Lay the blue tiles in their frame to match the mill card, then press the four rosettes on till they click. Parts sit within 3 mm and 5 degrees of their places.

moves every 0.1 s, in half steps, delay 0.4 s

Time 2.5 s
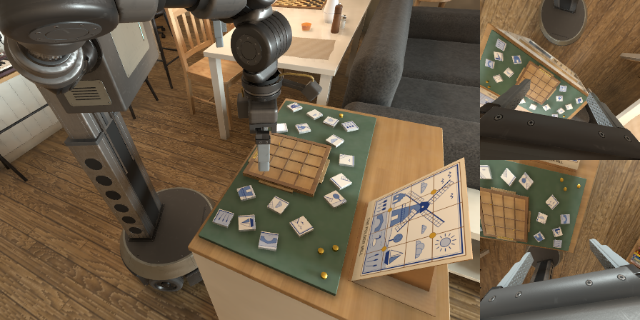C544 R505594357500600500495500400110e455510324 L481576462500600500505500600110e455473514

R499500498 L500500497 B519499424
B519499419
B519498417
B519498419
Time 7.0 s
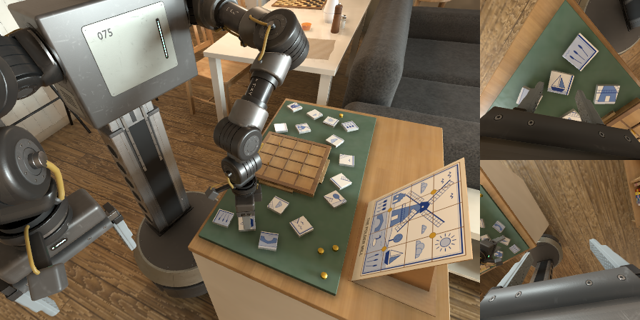C544 R440595294500600500434500425110e381510300 L493668365500600500496500600062e519559405

hold
hold
hold
L498500501500500500476
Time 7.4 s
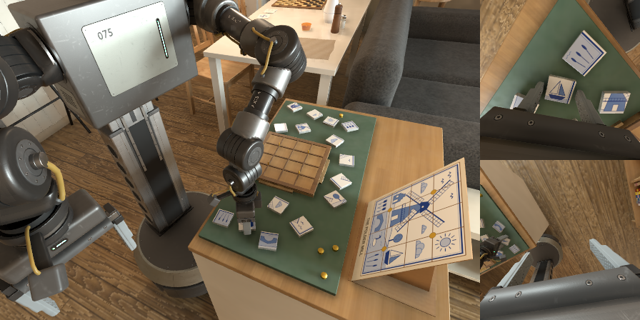C544 R440595294500600500434500425110e381510300 L493675365500600500496500600062e519567406

L498500501
hold
hold
hold
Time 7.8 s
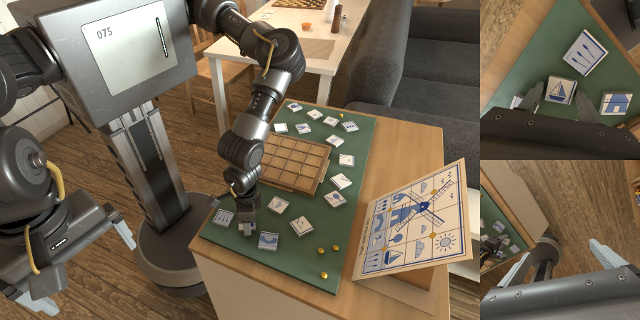C544 R440595294500600500434500425110e381510300 L493676365500600500496500600062e519569407

hold
L500488500500500500490
L501474502500498500500
L507462510500484500500
L510458520500468500500
L516460535500444500500
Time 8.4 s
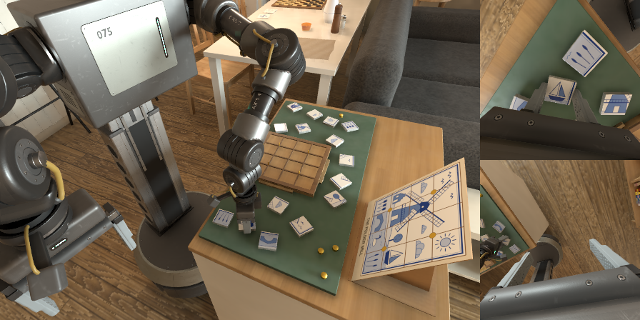C544 R440595294500600500434500425110e381510300 L493676365500600500496500600049e519569407

L523464548500426500500
L530478560500406500500
L533490568500394500500
L534500572500388500500
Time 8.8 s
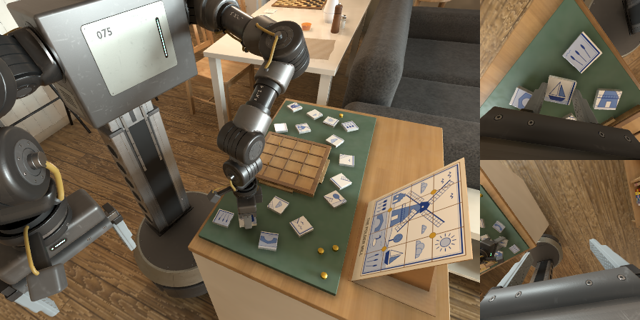C544 R440595294500600500434500425110e381510300 L493670367500600500487500599049e522565408

L536500571500388500500
L536502571500388500500
L536500571500386500500
L533500570501386502500e539516568
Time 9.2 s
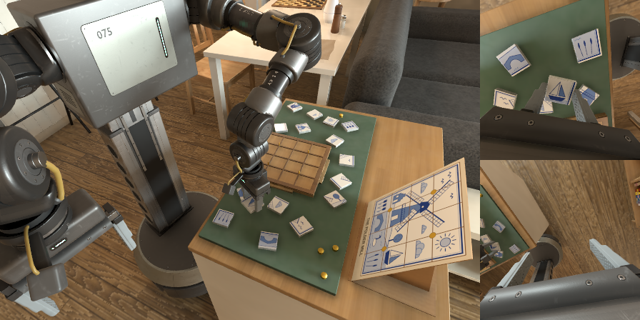C544 R440595294500600500434500425110e381510300 L498665377500600500436500577049e532565418

L533500570501386502500e537510570
L533500570500388500500e534496565
L534502572502388499500e532488563
L531502564502400499500e527492560
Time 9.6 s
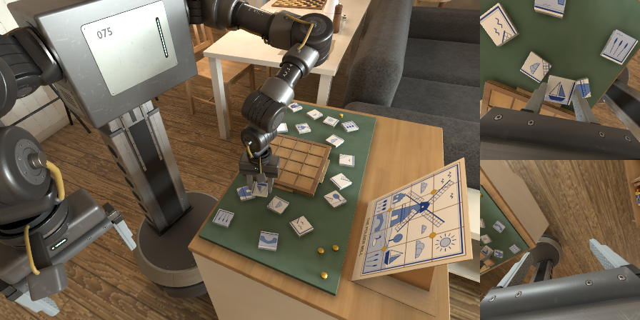C544 R440595294500600500434500425110e381510300 L505665390500600499401500514049e541570431

L525506554501414502500e521502554
L519508538500436500500
L515510526500456500500
L508508517500474500500
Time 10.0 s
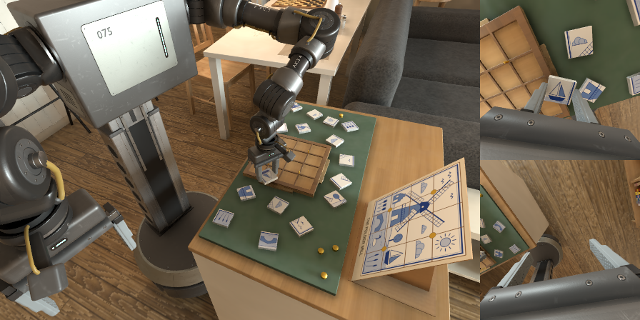C544 R440595294500600500434500425110e381510300 L511665404500600499417500444049e548570444

L503504508500486500500
hold
L500500500
hold
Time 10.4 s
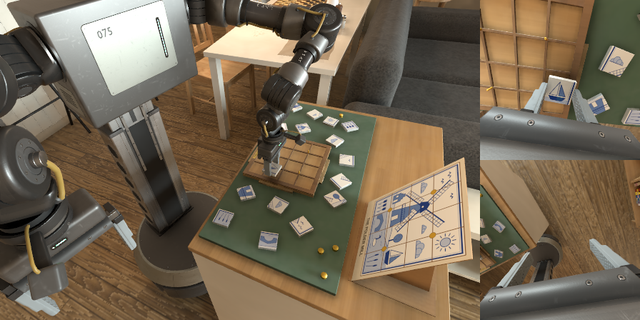C544 R440595294500600500434500425110e381510300 L515667412500600500451500413049e551571453

hold
hold
L501510502
L501522502
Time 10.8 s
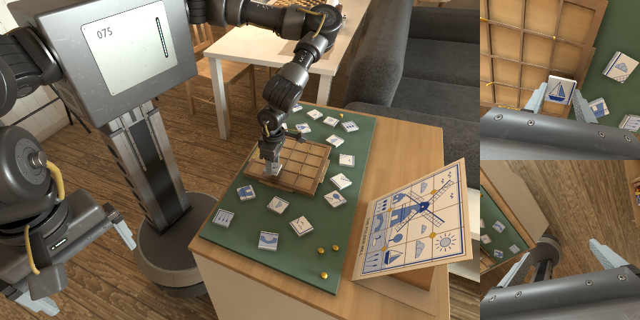C544 R440595294500600500434500425110e381510300 L516667413500600500456500410049e551571454

L501526502
L502522499
L502514499
L500508500500500500510
L498504501500500500508
hold
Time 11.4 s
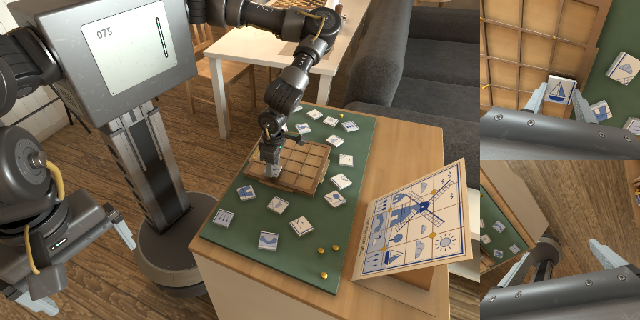C544 R440595294500600500434500425110e381510300 L516670413500600500456500410049e551574454

hold
hold
hold
L500486500
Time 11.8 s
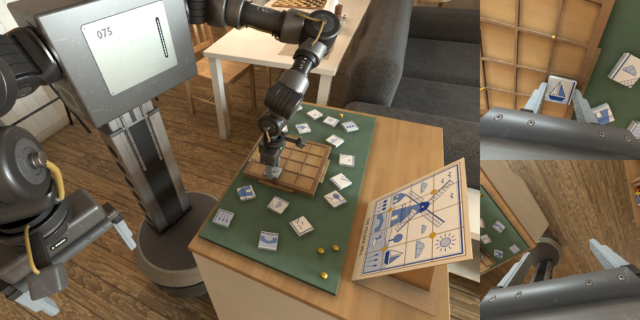C544 R440595294500600500434500425110e381510300 L516672413500600500456500410050e551575454

L500474497500500500505
L507462482500506500500
L511462462500514500500
L521472432500524500500
L528486407500532500500
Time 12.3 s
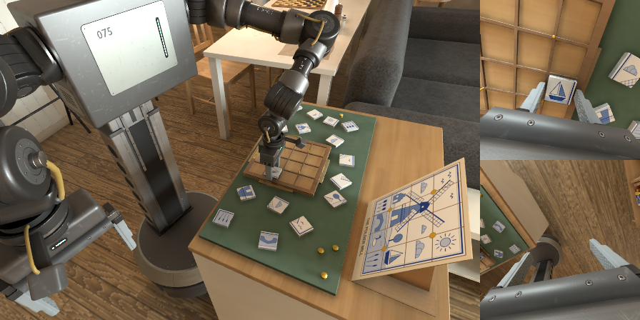C544 R440595294500600500434500425110e381510300 L516672413500600500456500410057e551575455

L535496384500540500500
L539498368500546500500e457484402
L542498363500548500500e448480397
L541498364499548498500e437482392
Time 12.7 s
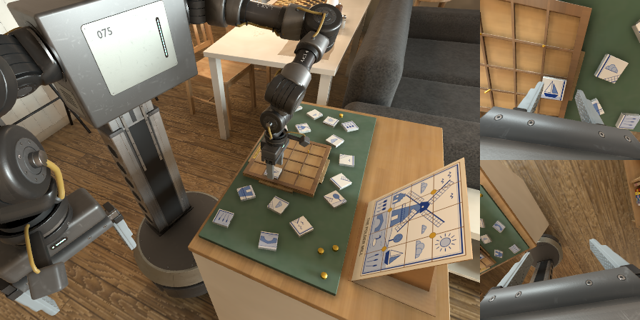C544 R440595294500600500434500425110e381510300 L518666409500600500451500413062e551570451

L537502380499542498500
L532506396499536498500
L523512428499526498500
L515512454499518498500
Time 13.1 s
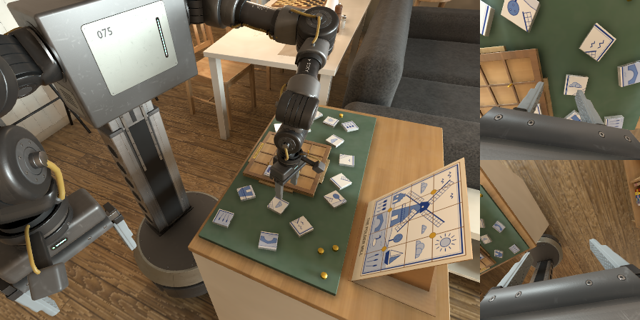C544 R440595294500600500434500425110e381510300 L525665384500600501427500431062e543567434

L509510478
hold
L502502499
L500500500500500500500
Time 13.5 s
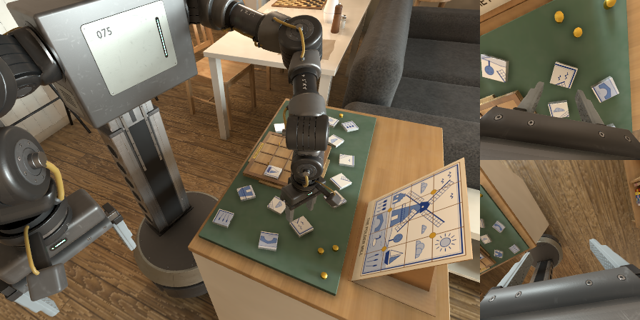C544 R440595294500600500434500425110e381510300 L531666363500600500413500451062e531567417

hold
hold
hold
L500516500
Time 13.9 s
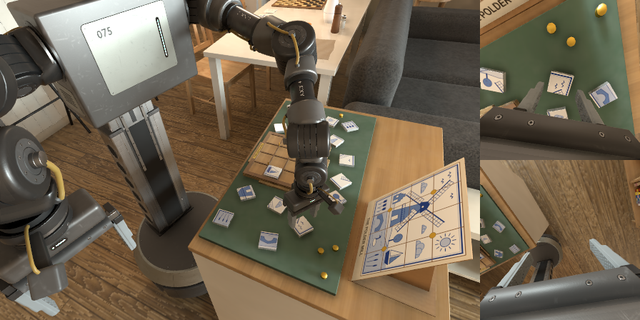C544 R440595294500600500434500425110e381510300 L533667361500600500411500454062e528568414

L501532502500502500500
L500542503
L501538502
L499526498
L498514501
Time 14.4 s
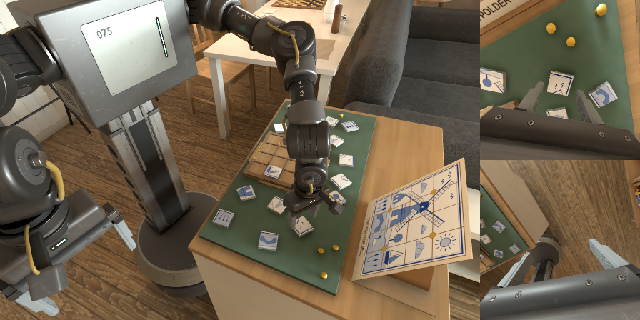C544 R440595294500600500434500425110e381510300 L533668360500600500411500454062e527568414

L500504500
hold
hold
L500500500500500500476
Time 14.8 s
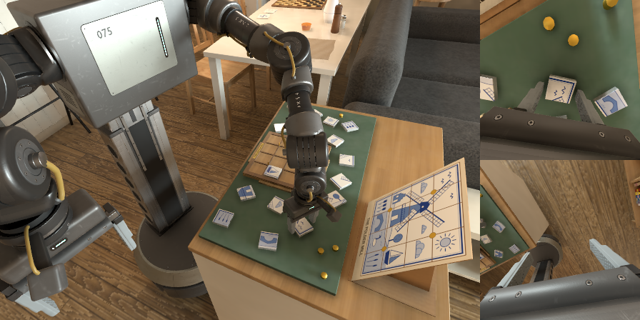C544 R440595294500600500434500425110e381510300 L533675361500600500411500455062e525574413

hold
hold
hold
hold
hold
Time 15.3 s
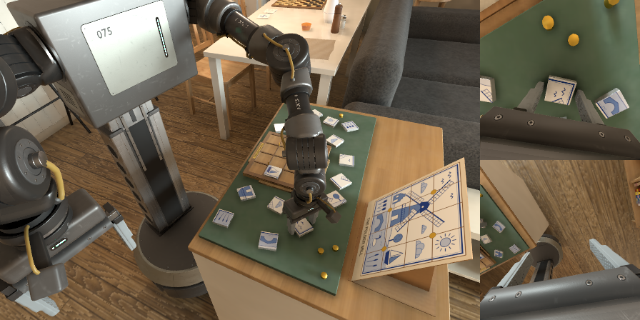C544 R440595294500600500434500425110e381510300 L533675361500600500411500455062e525574413

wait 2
L500486500
L501474504498498501500
L506462518498486501500
L514458539500468500500
L523460568500446500500
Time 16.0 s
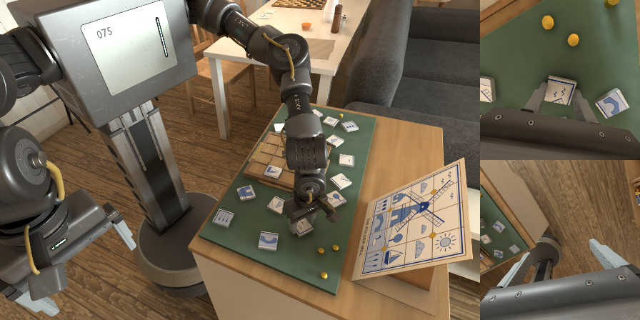C544 R440595294500600500434500425110e381510300 L532675361500600500411500455049e525574413

L533464590500426500500
L541478614501408502500
L546490628501396502500
L545500634501392502500
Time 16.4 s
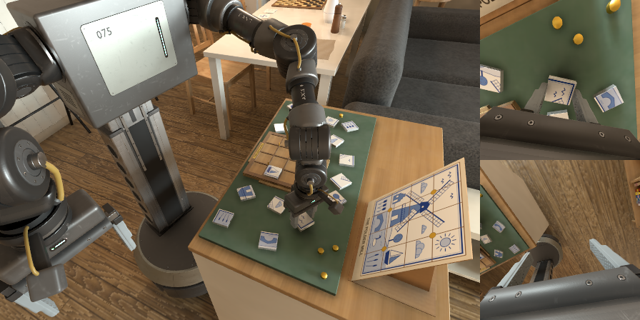C544 R440595294500600500434500425110e381510300 L533670364500600500415500447049e530570417

L545500634500390500500e554512635
L546500635500390500500e544504635
L548500634500390500500e534504635
L547500632501390502500
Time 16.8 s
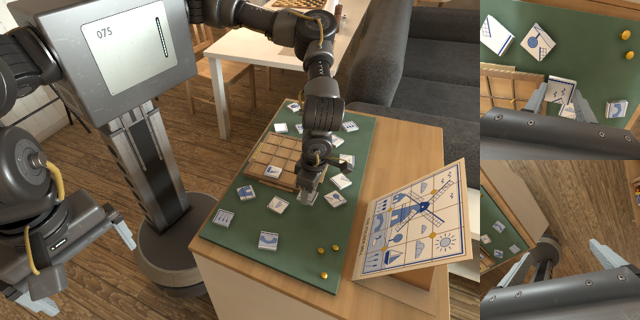C544 R440595294500600500434500425110e381510300 L540665383500600500455500411049e545569438

L547500632501392502500
L542500619501402502500
L534502602500418500500
L525508574500438500500
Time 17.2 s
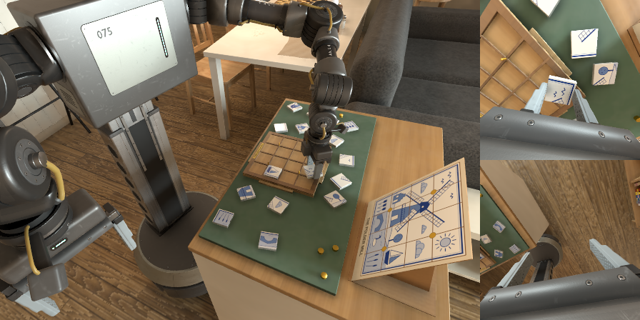C544 R440595294500600500434500425110e381510300 L549665408500600499525499403049e554571464

L517512552502456499500
L510512527502474499500
L505506514
L502502506500496500500
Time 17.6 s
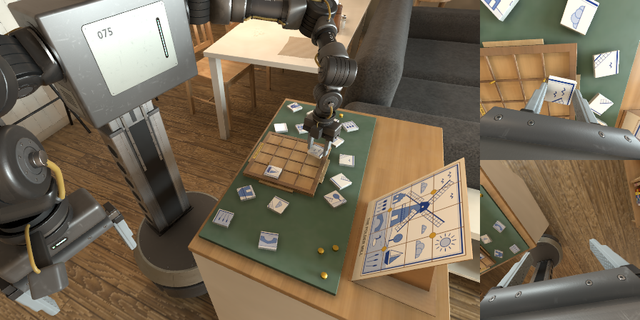C544 R440595294500600500434500425110e381510300 L557665431500600500578500438049e555572487

hold
L500500500
hold
hold
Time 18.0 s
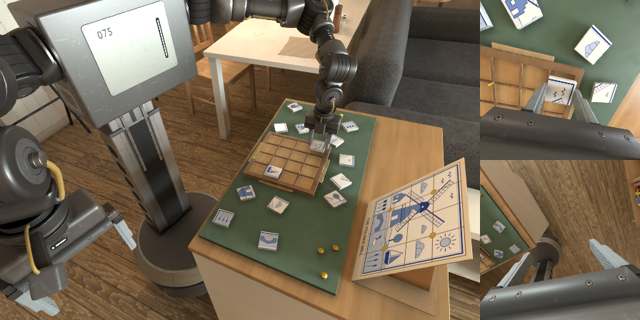C544 R440595294500600500434500425110e381510300 L560667438500600500590500456049e554573493

hold
L501512502
L501524502
L501530502
L502522499
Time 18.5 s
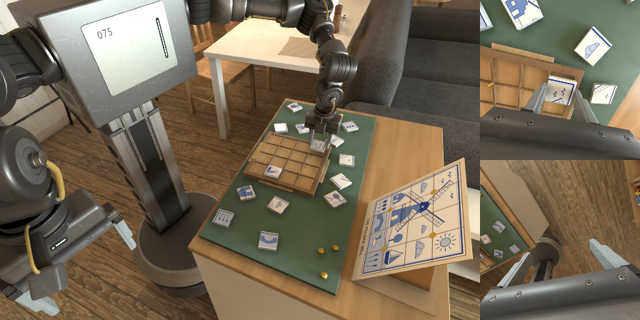C544 R440595294500600500434500425110e381510300 L560667439500600500590500456049e554573493

L500514500
L500508500500500500510
L500504500500500500508
hold
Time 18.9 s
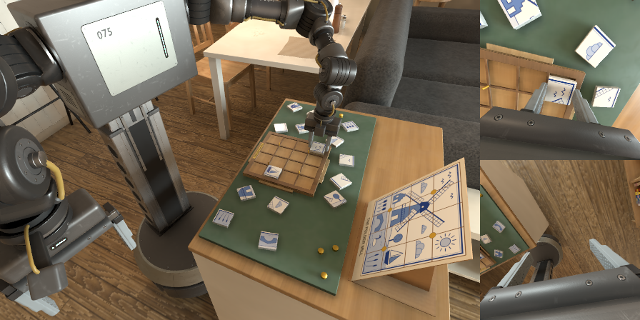C544 R440595294500600500434500425110e381510300 L560671439500600500590500456049e554575493

hold
hold
hold
hold
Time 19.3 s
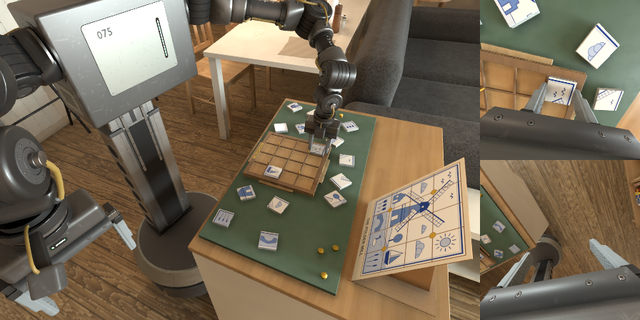C544 R440595294500600500434500425110e381510300 L560673439500600500590500456051e554576492

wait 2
L500488500
L502476499500498500505
L516462491500496500500
L532462483500494500500e507474482
L559470466500488500500e507480462
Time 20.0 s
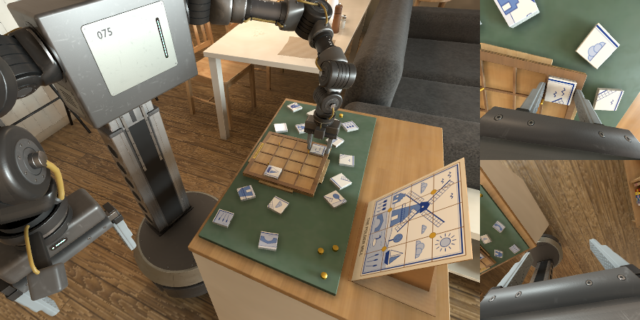C544 R440595294500600500434500425110e381510300 L560673439500600500590500456057e554576492

L578486457500484500500e505490444
L586500451500482500500e503500428
L581508454500484500500e499500426
L561510464500486500500e496506438
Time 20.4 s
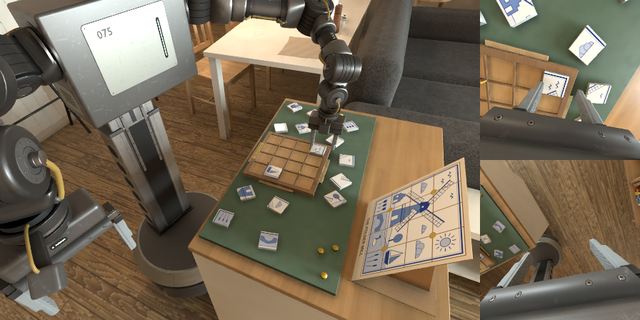C544 R440595294500600500434500425110e381510300 L563667437500600500591500458062e555573492

L542508476e495504456
L522506489500496497500
L509504496
hold
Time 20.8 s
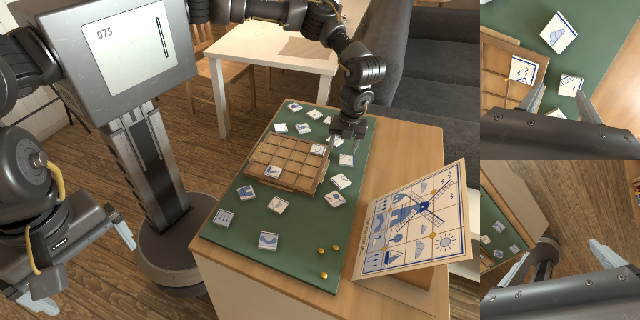C544 R440595294500600500434500425110e381510300 L579666428499600500595501469062e555572479

hold
L500500500
hold
hold
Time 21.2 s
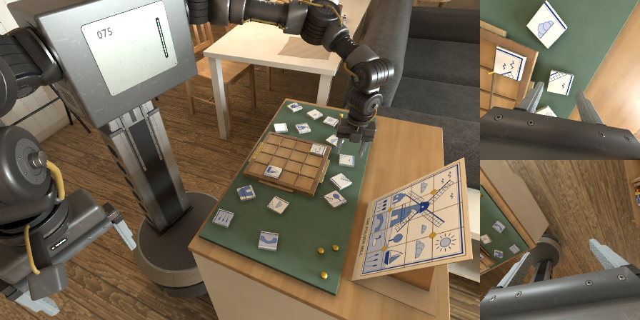C544 R440595294500600500434500425110e381510300 L583667426500600500596500472062e555572473

L500516500
L500530500
L501540502
L500536500
L500526500
L500514500
hold
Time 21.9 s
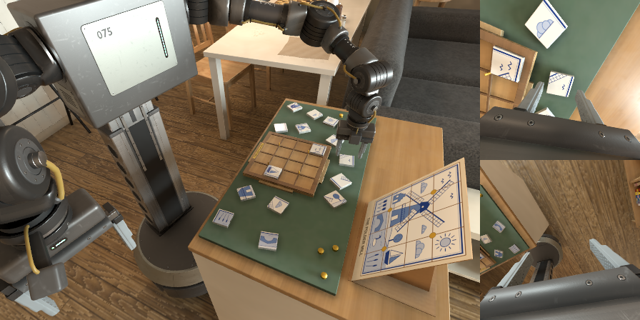C544 R440595294500600500434500425110e381510300 L583670426500600500596500472062e554574472

hold
hold
L500500500500498500476
hold
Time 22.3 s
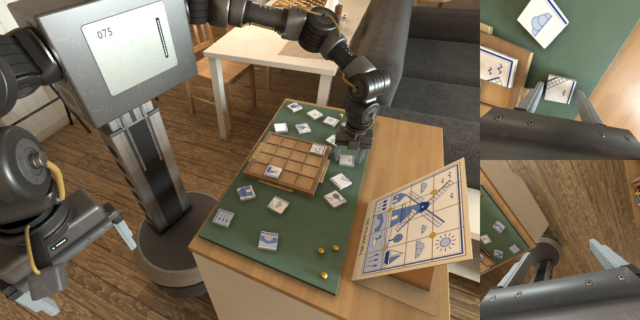C544 R440595294500600500434500425110e381510300 L583675426500600500596500472062e553577471

hold
hold
hold
hold
hold
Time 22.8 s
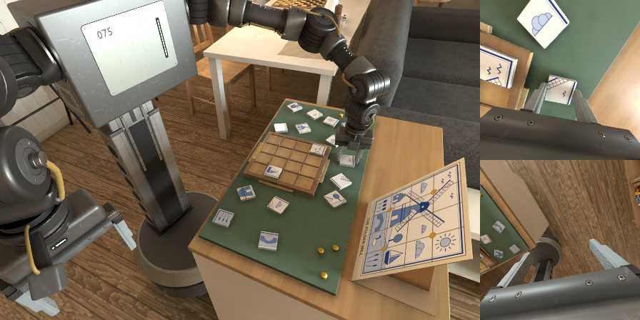C544 R440595294500600500434500425110e381510300 L583676426500600500596500472050e553577471

hold
L500488500
L496474501500502500500
L480462500500504500500
L458458501500506500500
L428460501500512500500
L406464501498516501500
L396480501500518503500
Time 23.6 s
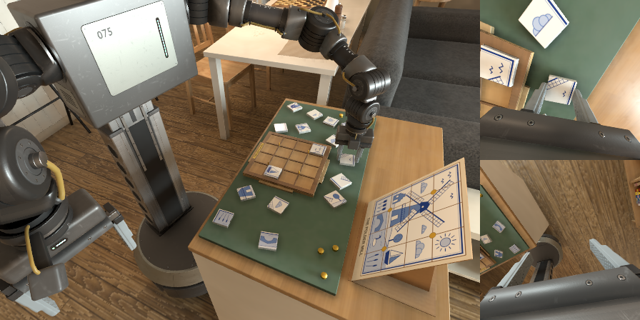C544 R440595294500600500434500425110e381510300 L583674426500600500596500472049e554576471

L398494501501516502500
L418508501501512502500
L442512499500508500500
L467510500
